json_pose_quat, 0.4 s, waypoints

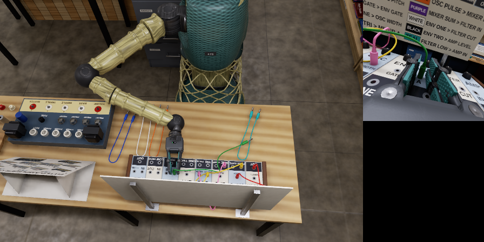R 837 -139 920, 100 6 -1, 6 -100 0, 22. Base. Camera 1233 19 2160, -46 -10 -88, -8 99 -7
{"arm": {"position": [0.837, -0.139, 0.920], "rotation": [0.022, -0.712, -0.020, -0.702], "gripper": 0.022}, "base": [0.000, 0.000, 0.000]}

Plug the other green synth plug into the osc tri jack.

{"arm": {"position": [0.807, -0.142, 0.930], "rotation": [0.022, -0.716, -0.019, -0.698], "gripper": 0.027}}
